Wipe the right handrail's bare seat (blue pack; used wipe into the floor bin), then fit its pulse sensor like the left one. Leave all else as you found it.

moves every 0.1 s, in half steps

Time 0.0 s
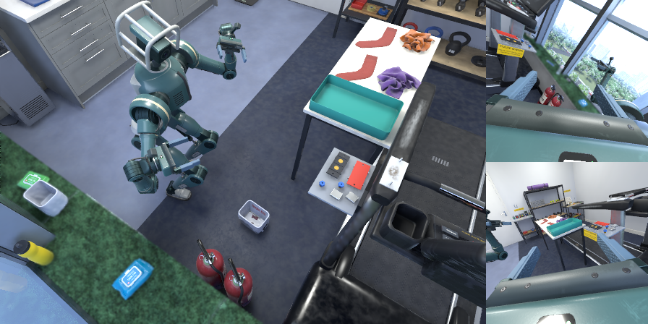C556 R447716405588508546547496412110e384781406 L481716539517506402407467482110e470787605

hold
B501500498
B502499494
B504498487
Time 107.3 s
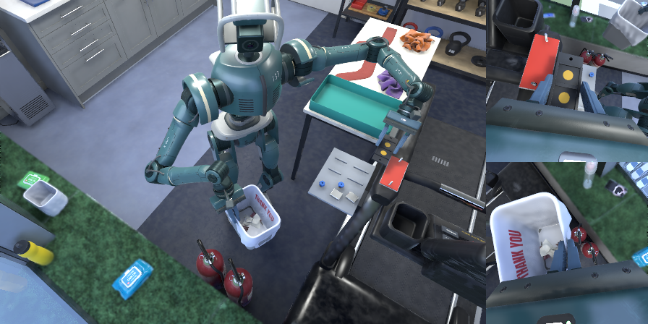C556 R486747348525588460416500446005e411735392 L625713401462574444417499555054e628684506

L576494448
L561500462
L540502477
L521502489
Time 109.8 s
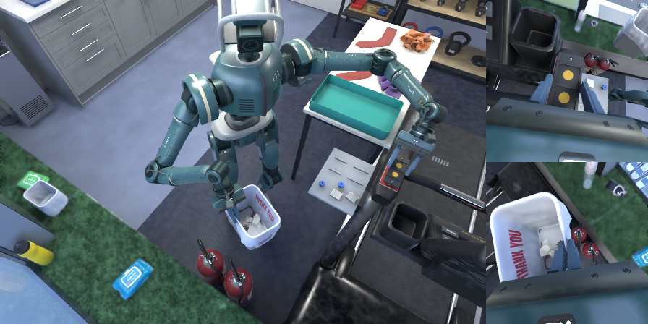C556 R487747348525588460416500446005e411735392 L629717382462573444416498555054e629683484

L498506499
L498512499
L498516499
L498516499
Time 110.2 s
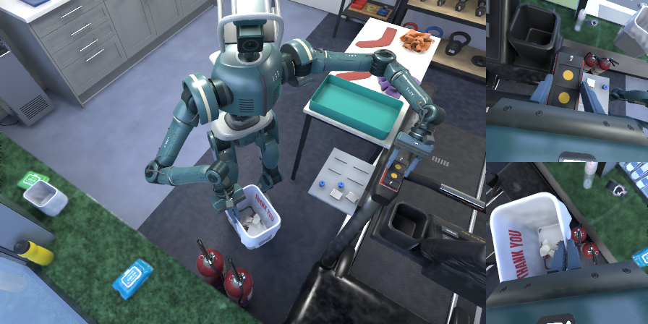C556 R487747348525588460416500446005e411735392 L629719382462573444416498555054e629684484

L498512499
L498506499500502500515
hold
hold
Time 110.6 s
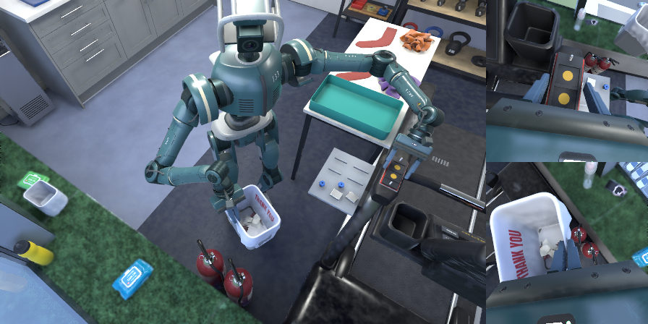C556 R486747348525588460416500446005e411735392 L629720382461573444417498555069e629684484

hold
hold
hold
L500488500
L496474502
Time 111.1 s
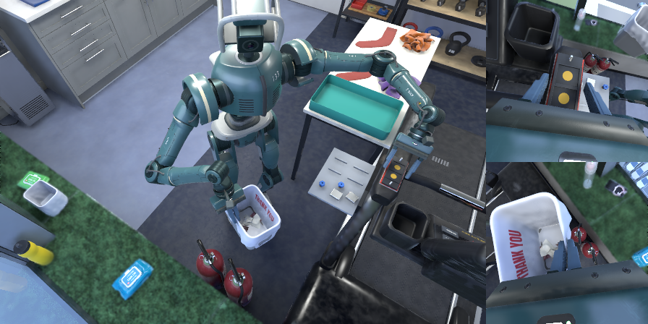C556 R487747348525588460416500446005e411735392 L629719382461573444417498555069e629684484

L483462508
L466462514
L440478522
L420502531
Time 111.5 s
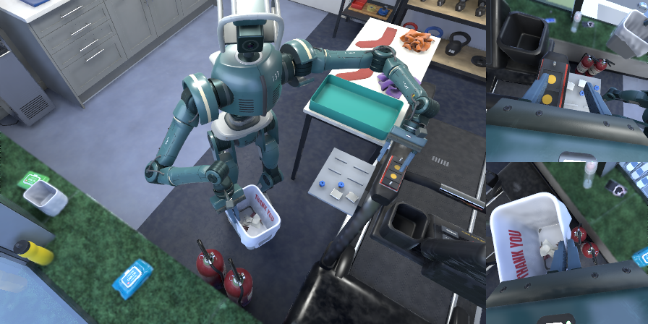C556 R486747348525588460416500446005e411735392 L619713386462573444417499555069e629682488

L415528533500498500500
L417546529500496500482
L433556518500486500500
L455560508500472500500
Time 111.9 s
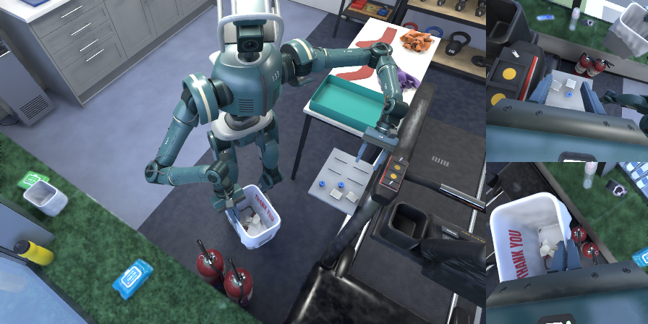C556 R486747348525588460416500446005e411735392 L603723390466574441413499549051e629684496

L479560496500456500500
L495558490503444499500
L502556485503440499500
L505554484500438500500
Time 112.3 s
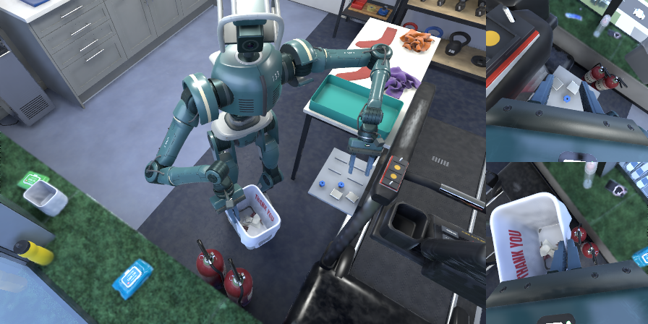C556 R486747348525588460416500446005e411735392 L602736388492575435401498511051e629686496

L508556486498436499500
L509554489499434497500
L507556488499434497500
L507554488498434499500e489528421
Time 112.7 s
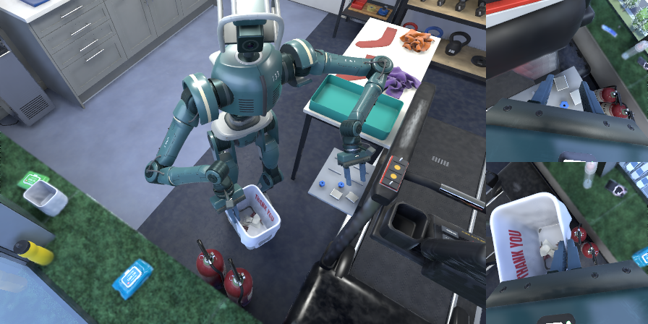C556 R486747348525588460416500446005e411735392 L603748386523575438406500465051e629691485

L506554490498436499500
L507548492500440500500
L502540497500454500500
L501526498500468500500
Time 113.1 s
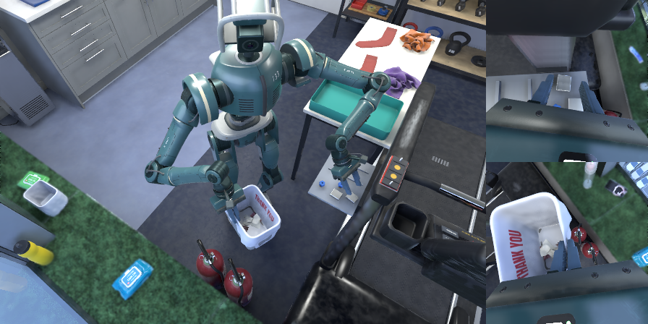C556 R486747348525588460416500446005e411735392 L604758384544575452427500432051e625698469

L500514500500484500500
hold
hold
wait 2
L505510496
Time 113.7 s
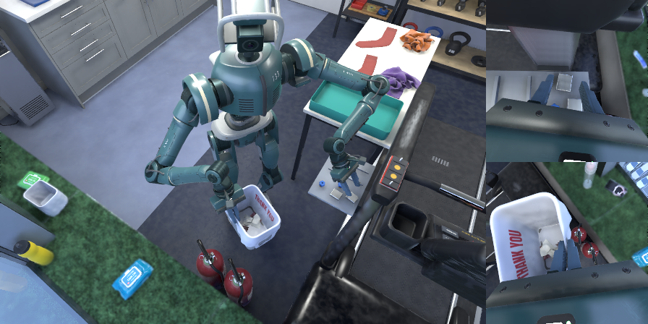C556 R486747348525588460416500446005e411735392 L604759384546575454430500429051e624700466

L509520494500498500500
L512532491
L512536491500498500500
L509534494
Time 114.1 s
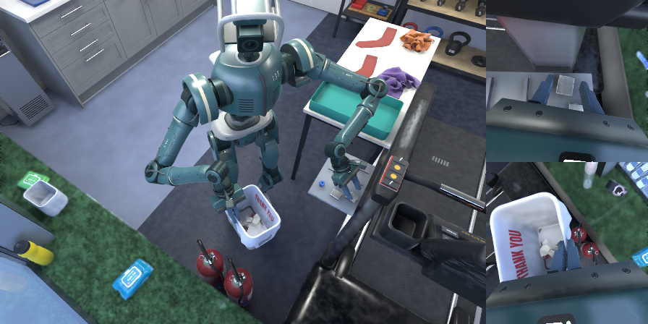C556 R486747348525588460416500446005e411735392 L607764383547576454431500428051e623703466

L505528496
L501520498
L500514500
L500506500
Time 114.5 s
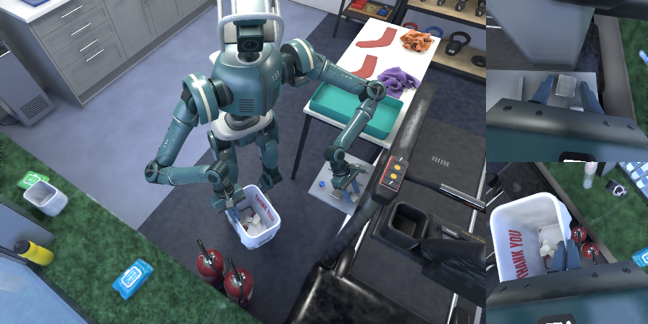C556 R486747348525588460416500446005e411735392 L607770382547576455431500428051e622705465

hold
hold
L500500500500500500460
L500500500500500500460
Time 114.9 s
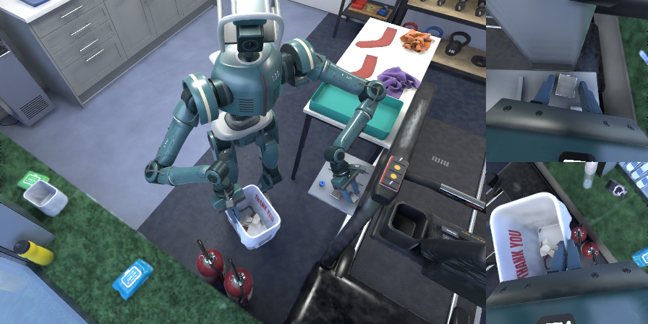C556 R486747348525588460416500446005e411735392 L607770382547576455431500428042e622705465

L500500500500500500460
L500500500500500500463
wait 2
L500498500
L499490502
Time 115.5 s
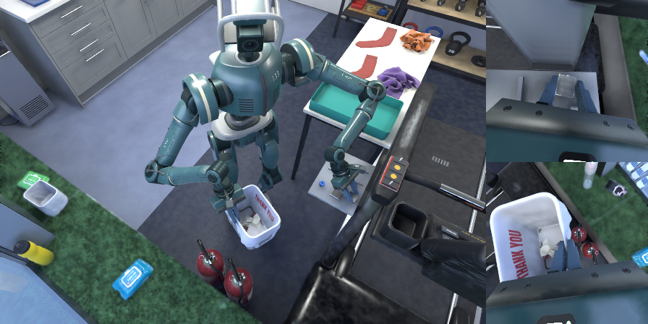C556 R486747348525588460416500446005e411735392 L607770382547576455431500428035e622705465

L499478502e502484497
L500456504500496500500
L499436509500494500500
L502418513500490500500
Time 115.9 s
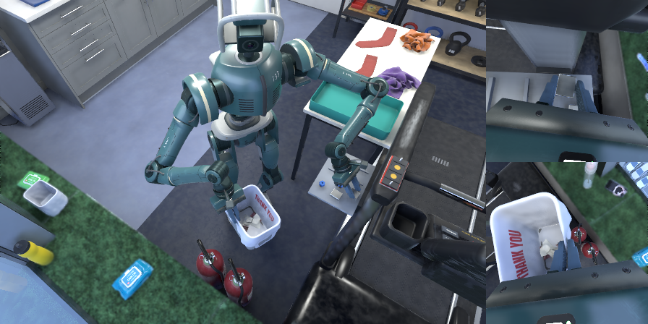C556 R486747348525588460416500446005e411735392 L607761383548576455432500426035e624701466

L504408516501486498500
L507402516501486498500e509454505
L510398515500486500500e505452503
L511396513500488500500e504456505
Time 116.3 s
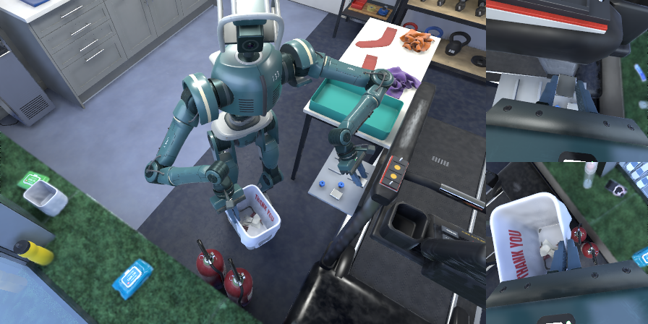C556 R486747348525588460416500446005e411735392 L608741387552575460440500420035e625692467

L512398512500490500500e505458503
L520404502500492500500e499456502
L530410493500492500500
L545426480
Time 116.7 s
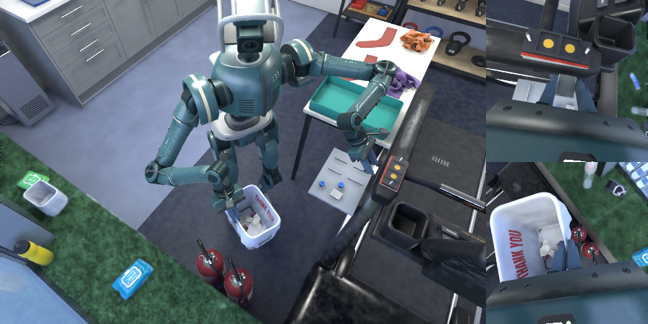C556 R486747348525588460416500446005e411736392 L612720387554576464445500417035e626683468

L556446469
L562476463501500498500
L560498464
L546508470
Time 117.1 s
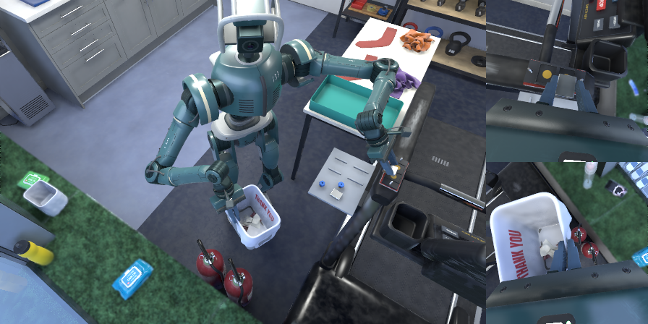C556 R486747348525588460416500446005e411735392 L624713380555576465445500416035e625681467

L530508481
L515504490
L504502498
hold
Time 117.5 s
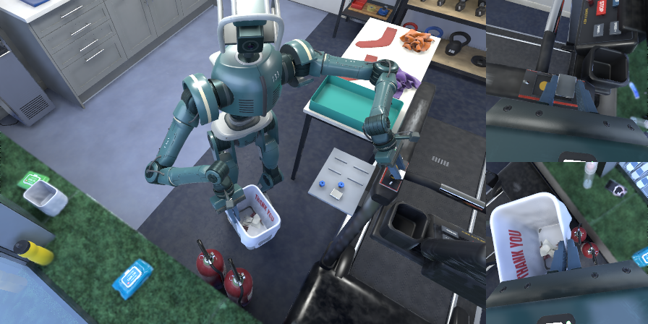C556 R486747348525588460416500446005e411735392 L629714378555575464445500416035e625682466

hold
hold
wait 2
L499504502
L495510504
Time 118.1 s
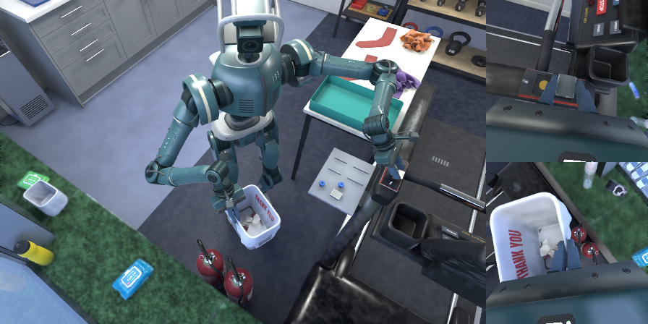C556 R486747348525588460416500446005e411735392 L628715378555575464445500416035e625682467

L495516504
L495516504
L499514502
L500510500
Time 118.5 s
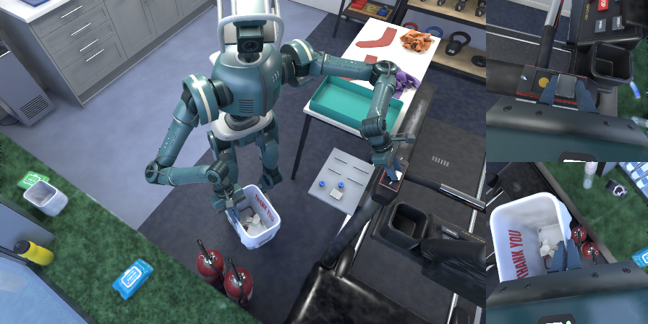C556 R486747348525588460416500446005e411735392 L628717378555575464445500416035e625683467

hold
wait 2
L500512500
L500518500
L502528501502502501500
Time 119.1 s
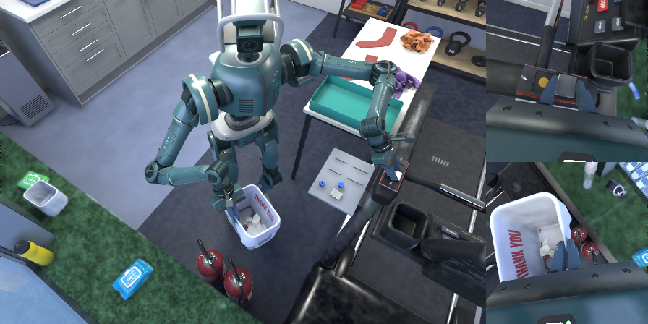C556 R486747348525588460416500446005e411735392 L628718378556574463445500416035e625683467

L503536499
L503542499
L503546499
hold
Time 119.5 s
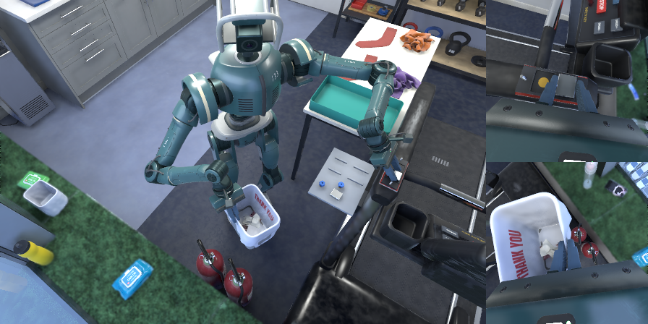C556 R486747348525588460416500446005e411735392 L628718378557573462445499416035e625684468

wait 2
L503534499
L501524498
L500514500
L500504500
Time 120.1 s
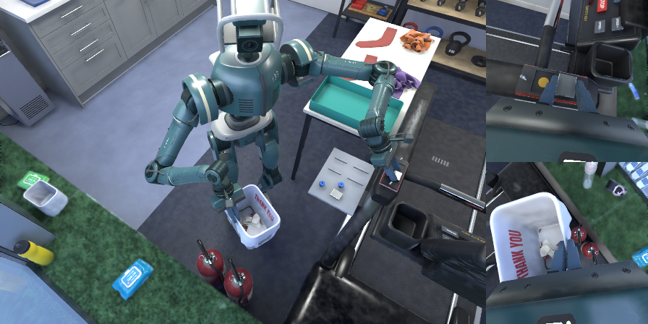C556 R486747348525588460416500446005e411736392 L628718378556574463445499416035e625684467

L499500502
L499500502503500502510
hold
hold
